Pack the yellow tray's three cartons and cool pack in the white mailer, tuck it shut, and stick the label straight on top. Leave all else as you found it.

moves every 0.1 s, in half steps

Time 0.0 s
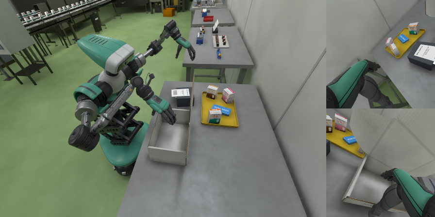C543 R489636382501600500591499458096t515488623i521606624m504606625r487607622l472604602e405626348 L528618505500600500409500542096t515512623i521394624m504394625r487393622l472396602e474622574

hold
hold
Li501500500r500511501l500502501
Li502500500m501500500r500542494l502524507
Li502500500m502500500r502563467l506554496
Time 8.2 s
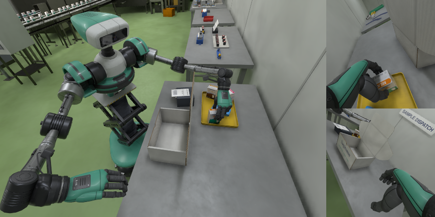C543 R448622294520598507593479530068t515505625i521588625m504588625r488589622l473589609e384608350 L560653398483598500499500600048t515485625i524422626m507421625r490460566l478461559e517621485

Lt500492500i500509500m500509500
Lt500488500i500512500m500512500
Lt500498500i500501500m499500500
Lt500495499i499500499m499500499r500500499l501500499
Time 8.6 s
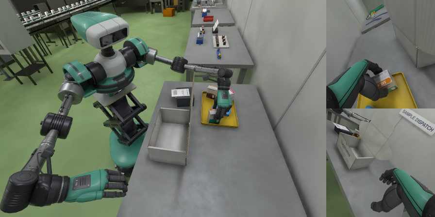C543 R448622294520598506593479530068t515505625i521588625m504588625r488589622l473589609e384608350 L560653399483598500499500600039t515481625i524428626m506427626r490460566l478461559e517621485

Lt501490498i499502499m499502498r500500497l501500497
Lt501490498
Lt501488498i500508499m500507499r500500497l501500497
Lt500489498r500500497
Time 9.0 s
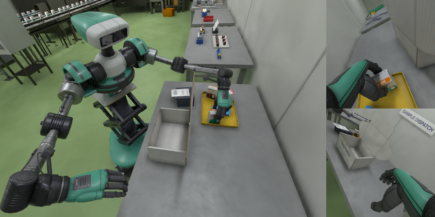C543 R448622294520598507593479530068t515505625i521588625m504588625r488589622l473589609e384608350 L560653399482598500499500600036t515479624i524428626m506428625r490460562l479461556e517621485

Ll501499498
Lt500488498m500506498r500500497l500500498
L500496500i499506499l500500498
L500488500r500499497l500500498
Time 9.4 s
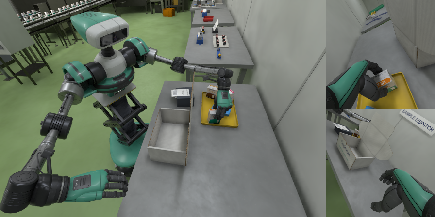C543 R448622294520598507593479530068t515505625i521588625m504588625r488589622l473589609e384608350 L560653399482598500499500600036t515479625i524429626m506428625r490460559l479460553e517621485

L498474500e505484503
L497448503
L495426511500496500500r500499499l500499499
L483420529500488500500
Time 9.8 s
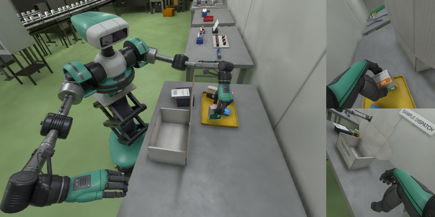C543 R448622294520598507593479530068t515505625i521588625m504588625r488589622l473589609e384608350 L559642400483598499497500600036t515479625i524429626m506428625r490459557l479460552e519617486

L475426548500480500500
L467438568500472500500r499499499l500499499
L458444581500466500500
L452450588500464502500
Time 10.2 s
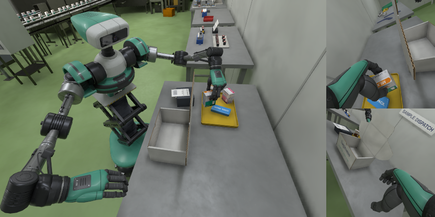C543 R448622294520598507593479530068t515505625i521588625m504588625r488589622l473589609e384608350 L551629414484599496475500597036t515479625i524429626m506428625r490458556l478458551e521619504

L450450587500464502500
L449448581500464502500e489478596
L447444572502462502500
L443442555502462502500
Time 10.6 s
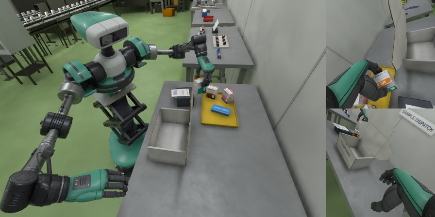C543 R448622294520598507593479530068t515505625i521588625m504588625r488589622l473589609e384607350 L541619430485599491450500587036t515479625i524429626m506428625r490458556l478458551e519615525

L435444535502462502500
L425448506500464500500
L418456482500464500500
L412464464500464502500
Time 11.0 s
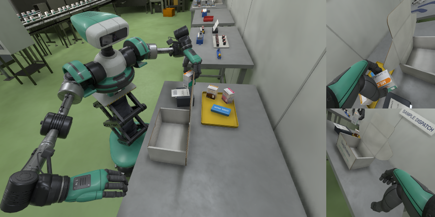C543 R448622294520598506593479530068t515505625i521588625m504588625r488589622l473589609e384607350 L525609430488599487429501570036t515479625i524429626m506428625r490458556l478458551e519611525

L412468452500466502500
L423480438500470502500e518464410
L439494425502474500500e512442419
L458508413502478500500e503438419
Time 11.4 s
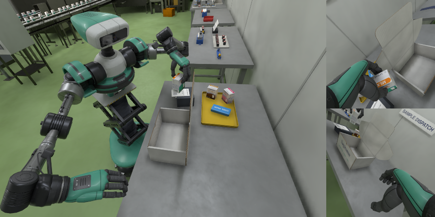C543 R448622294520598506593479530068t515505625i521588625m504588625r488589622l473589609e384608350 L510607416491599486416500554036t515479625i524429626m506428625r490458556l478458551e523604507

L468514403500482500500e495460409
L473522400498484502500e488484403
L473522398498484502500e481492402
L475524398498484500500
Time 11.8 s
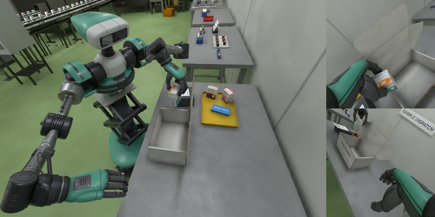C543 R448622294520598506593479530068t515505625i521588625m504588625r488589622l473589609e384608350 L505611395492599485410500543036t515479625i524429626m506428625r490458556l478458551e521598487

L473522398498486500500
L473524398500486500500t502488498r500499500
L474524396500484500500e450488409
L474524396498484502500e445472416
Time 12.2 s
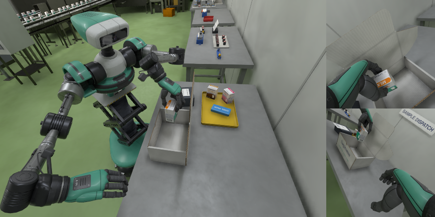C543 R448622294520598506593479530068t515505625i521588625m504588625r488589622l473589609e384608350 L499616374495599485405500533036t515479625i524429626m506428625r490457556l478458551e512596467

L475522398498484502500e438474421
L476520403498484500500e427486421
L477520411498486500500e424488428
L482516433498490502500e437482449
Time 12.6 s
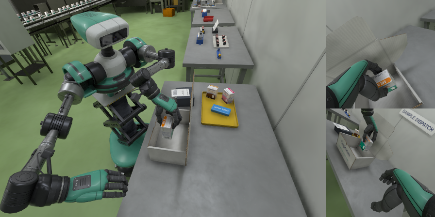C543 R448622294520598506593479530068t515505625i521588625m504588625r488589622l473589609e384608350 L494621354497599484402500522036t515479625i524429626m506428625r490457556l478458551e497591450

L489510457498494502500e456482468
L496504479e478488487
hold
hold
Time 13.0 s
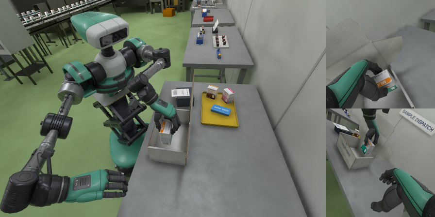C543 R448622294520598506593479530068t515505625i521588625m504588625r488589622l473589609e384608350 L493622350496599483402500520036t515479625i524429626m506428625r490457556l478458551e491589446

hold
L500514502e504502501
L502532502e507502504
L502558502e511514505
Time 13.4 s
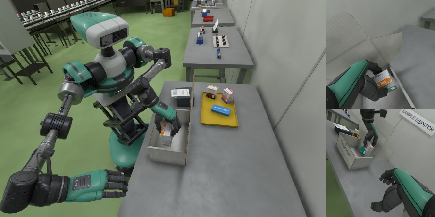C543 R448622294520598507593479530068t515505625i521588625m504588625r488589622l473589609e384608350 L494627350496598483402500521036t515479625i524429626m506428625r490457556l478458551e491589446

L502580502e513530505
L502594502t500488498m500505499e512548503
L502592500
L500578502
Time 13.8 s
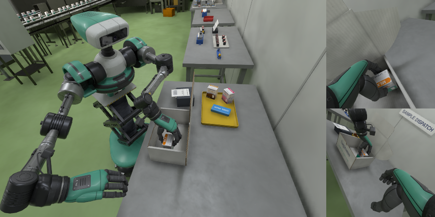C543 R448622294520598506593479530068t515505625i521588625m504588625r488589622l473589609e384607350 L494646350496598483402500521036t515479625i524429626m506428625r490457556l478458551e494597447

L498560502
L498534502
L498518500t501491498i499505499m500504499
L500504500t500497500i500502500m500501500
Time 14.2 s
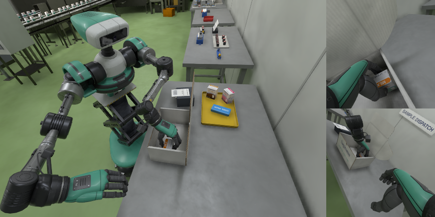C543 R448622294520598507593479530068t515505625i521588625m504588625r488589622l473589609e384607350 L494654350496598483402500521036t515480625i523429626m506428626r490457556l478458551e494602447

Lt500501500i500499500m500499500
Lt500501500
Lt500501500i500498500m500498500
Lt500502500i500497500m500497500
Lt500503500i500496500m500496500
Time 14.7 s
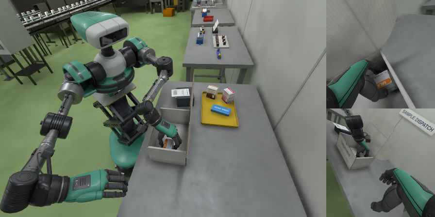C543 R448622294520598507593479530068t515505625i521588625m504588625r488589622l473589609e384607350 L494653350496598483402500521043t514483625i524425626m506424626r490457556l478458551e494602447

Lt500503500
Lt500501500i500498500r500501502l500501502
Lr500503504l500501503
Lt501499500m500501500r500502506l501502506
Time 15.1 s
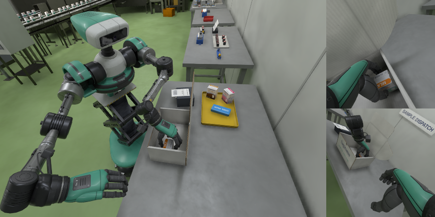C543 R448622294520598507593479530068t515505625i521588625m504588625r488589622l473589609e384607350 L494653350496598483402500521047t514484625i524423626m506422626r490459559l478460553e494602447

Lr500501503l500500504
Lr500500502l500500502
Lr500500502l500500502
hold
L500498502t500502500i500498500m500497500r500500502
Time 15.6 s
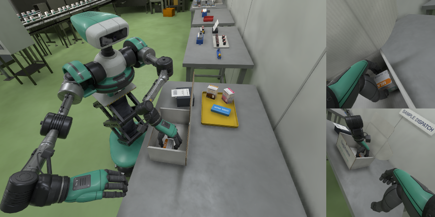C543 R448622294520598507593479530068t515505625i521588625m504588625r488589622l473589609e384607350 L494653350496598483402500521046t515484625i524423626m506423626r490460563l478460558e494602447

L500484502t500504500i500495500m500495500r500500502l501500501
L500468502t500501500i500498500m500498500r500500502l501500501
L502448511t500506500i500495500m500495500r500500502
L504438528t500511500i500490500m500490500l500501501
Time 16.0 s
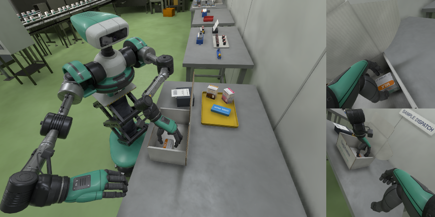C543 R448622294520598507593479530068t515505625i521588625m504588625r488589622l473589609e384607350 L494646352496598483402500521056t515489625i524417626m506418626r490460566l479460559e495600447

L509444553504498499500t500514500i500487500m500487500e539468535
L514456575e551472548
L517470592506500499500e558480562
L519474600508500500500
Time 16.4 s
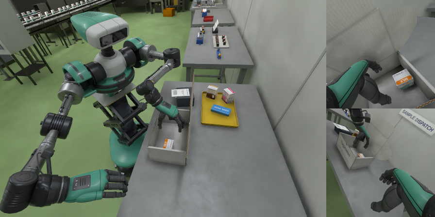C543 R448622294520598507593479530068t515505625i521588625m504588625r488589622l473589609e384607350 L497637368497599486402500520080t515501625i524406626m506406626r490460566l478461560e505594457

L518480606508498500500
L518480606508498500500
L518480604508500500500e542486579
L518478604509500498500e535472581
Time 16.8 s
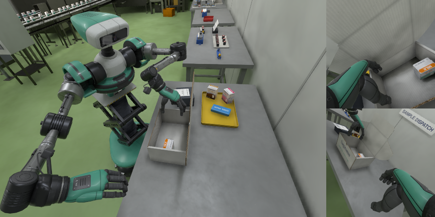C543 R448622294520598507593479530068t515505625i521588625m504588625r488589622l473589609e384608350 L501633390498600490402500519080t515501625i524406626m506406626r490460566l478461560e515593473

L518478604509498498500e529466584
L518480604508498500500e521458591
L518478604508498500500e516464594
L520480607508500500500e512478597
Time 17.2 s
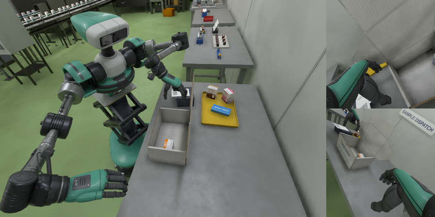C543 R448622294520598507593479530068t515505625i521588625m504588625r488589622l473589609e384607350 L505628412500600495402501518080t515501625i524406626m506406626r490460566l478461560e520585492

L522484603510502500500e508492596
L530484595508504500500
L548492582506510499500
L567500568504518499500
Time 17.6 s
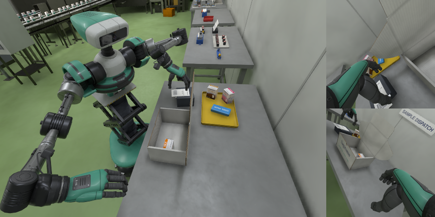C543 R448622294520598507593479530068t515505625i521588625m504588625r488589622l473589609e384607350 L513626431500600499403500524080t515501625i524406626m506406626r490460566l478461560e521586513

L585506553502526500500
L594512545502530500500
L600516540500528500500
L598518540500524498500
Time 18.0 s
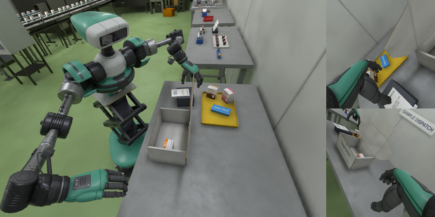C543 R448622294520598507593479530068t515505625i521588625m504588625r488589622l473589609e384607350 L533629440499600500410499543080t515501625i524406626m506406626r490460566l478461560e517593534

L598520540500518498500
L598524538500512498500
L598526538500510500500
L596528537500508500500
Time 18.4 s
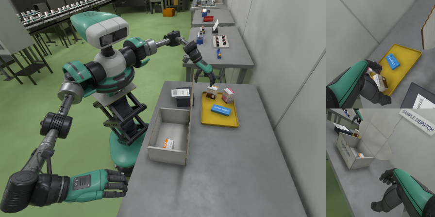C543 R448622294520598506593479530068t515505625i521588625m504588625r488589622l473589609e384607350 L553634448499600500414499551080t515501625i524406626m506406626r490460566l478461560e513597543

L590526536498506498500
L583524534498506498500
L562518526
L541510517500504500500
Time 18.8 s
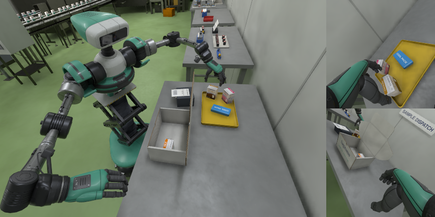C543 R448622294520598506593479530068t515505625i521588625m504588625r488589622l473589609e384607350 L569638454500600500416500554080t515501625i524406626m506406626r490460566l478461560e512599545

L519504506
hold
hold
hold
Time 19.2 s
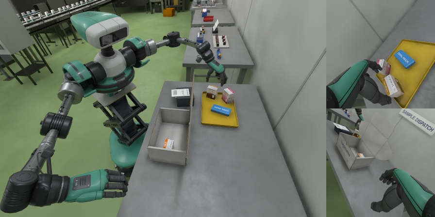C543 R448622294520598506593479530068t515505625i521588625m504588625r488589622l473589609e384607350 L570639455500600500417500555080t515501625i524406626m506406626r490460566l478461560e512599544

hold
L498510502
L496522501
L494538499500502500500
L494550499i500501500m500502500
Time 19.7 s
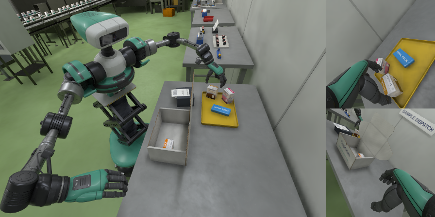C543 R448622294520598506593479530068t515505625i521588625m504588625r488589622l473589609e384607350 L570643455500600500417500556080t515501625i524406626m506406626r490460566l478461560e511599545

L496552499500502500500t500497500i500503500m500504500
L500546500
L500532500i500503500
L500520500t500498500
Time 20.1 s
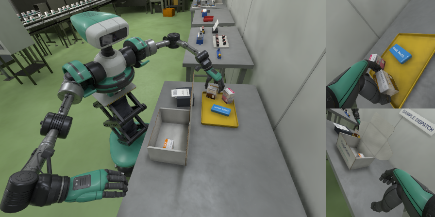C543 R448622294520598506593479530068t515505625i521588625m504588625r488589622l473589609e384607350 L569653454500600500418500557073t515498625i524409626m506410626r490460566l478461560e511601545

Lt500498500
Lt500498500m500503499r500500499
Lt500494500i500502500m500505499r500500497l501499498
Lt500492500i500503500m500506499
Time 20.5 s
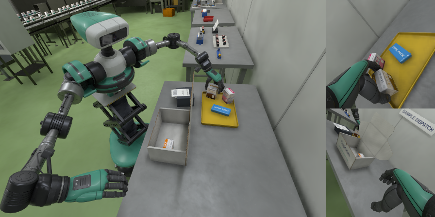C543 R448622294520598506593479530068t515505625i521588625m504588625r488589622l473589609e384607350 L569654454500600500417500556068t515495625i524411626m506413625r490460565l479461559e511601545

Lt500501499i500500499m500502500r500500501l500500501
Li500504500m500505501
Li500509500m500500501
Lt500497500i500501500m500501500
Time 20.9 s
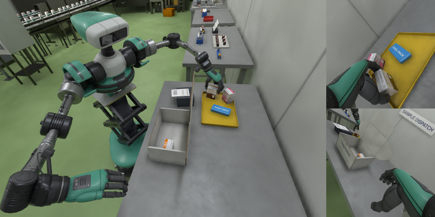C543 R448622294520598506593479530068t515505625i521588625m504588625r488589622l473589609e384607350 L569654454500600500417500556064t515495624i524416626m506417626r490460566l478461560e511601545

Lt500490500i500501500m500503499r500500499l501500499
Lt501485500i500502500m500506499r500500497l501500497
Li500504500m500506499
Lt500488500i500505500m500508499r500500497l501500497
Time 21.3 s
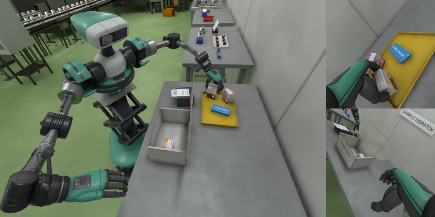C543 R448622294520598506593479530068t515505625i521588625m504588625r488589622l473589609e384607350 L569654454500600500417500556058t515490624i524416626m506417625r490460564l479461557e511601545

Lr500500497
Lt500489499l501500498
Lr500500497l500500498
hold
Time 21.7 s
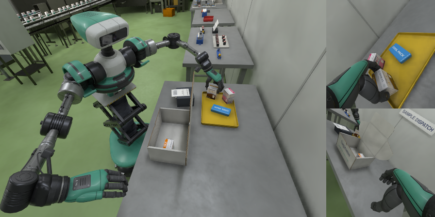C543 R448622294520598506593479530068t515505625i521588625m504588625r488589622l473589609e384607350 L569654454500600500417500556058t515490624i524417626m507418625r490460560l479461554e511601545

L500494502r500499497l500500498
L500482502
L496458499
L490432498500498500500r500499498l500499499
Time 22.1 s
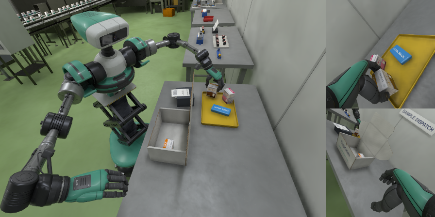C543 R448622294520598506593479530068t515505625i521588625m504588625r488589622l473589609e384607350 L569648454500600500417500556058t515490624i524417626m507418625r490459558l479461553e511601545

L475418492500494500500
L452422485500486500500
L427434476500482500500r499499499l500499499e505482495
L408448470500480500500e506482489
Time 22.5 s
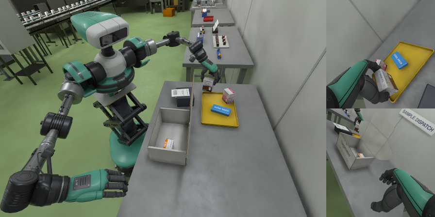C543 R448622294520598507593479530068t515505625i521588625m504588625r488589622l473589609e384607350 L558634451500600500412500548058t515490624i524417626m507418625r490458556l478459551e511598545

L399460466500480500500e513482478
L394466462500482500500
L394468462
L396464459502504500500
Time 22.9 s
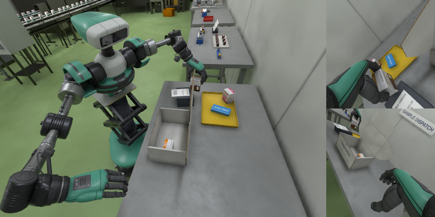C543 R448622294520598507593479530068t515505625i521588625m504588625r488589622l473589609e384608350 L536626443501600500408501539058t515490624i524417626m507418625r490458556l478459551e514595539

L397464457502518502500
L399462455500528502500
L406466451500528502500e515470450
L417472441500522500500e517466432
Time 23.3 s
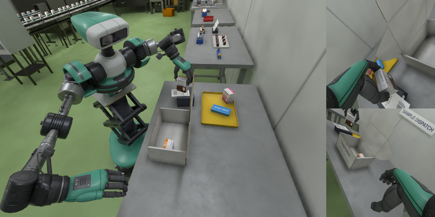C543 R448622294520598506593479530068t515505625i521588625m504588625r488589622l473589609e384608350 L516619434500600500416500554058t515490624i524417626m507418625r490458556l478459551e518590530

L433482424500510500500e518466408
L453494408500496502500e515470387
L467502397500484502500e507472375
L473506390500480500500
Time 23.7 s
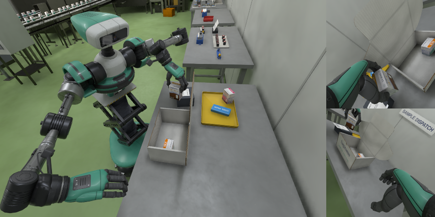C543 R448622294520598506593479530068t515505625i521588625m504588625r488589622l473589609e384608350 L507619414500600500414500550058t515490624i524417626m507418625r490458556l478459551e521583507

L475506388500478500500
L475508388500478500500
L475508390498478500500e461490379
L477508389498478500500e450490385
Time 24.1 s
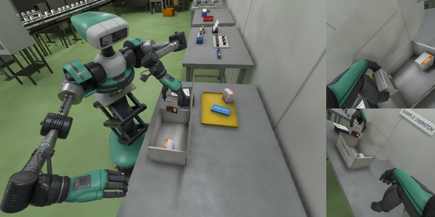C543 R448622294520598506593479530068t515505625i521588625m504588625r488589622l473589609e384608350 L501621390500600501407499536058t515490624i524417626m507418625r490458556l478459551e515580480

L479506391498478500500
L478506397498478500500
L482506414498482500500
L487504438498488500500
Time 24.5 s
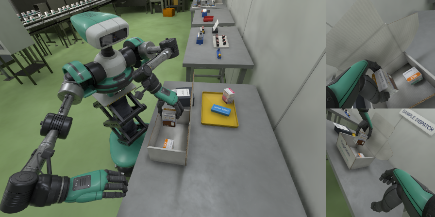C543 R448622294520598506593479530068t515505625i521588625m504588625r488589622l473589609e384608350 L497622370499600501403499522058t515490624i524417626m507418625r490458556l478459551e502581458

L496500464498494500500
L499498487
hold
L502498502498500500500
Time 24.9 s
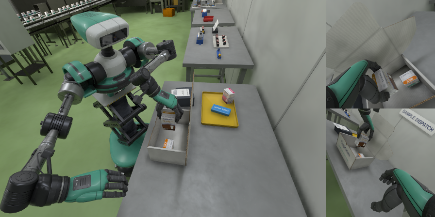C543 R448622294520598506593479530068t515505625i521588625m504588625r488589622l473589609e384608350 L496623367499600500402499521058t515490624i524417626m507418625r490458556l478459551e498582454

hold
L502506500
L502520502
L502544502e508516502
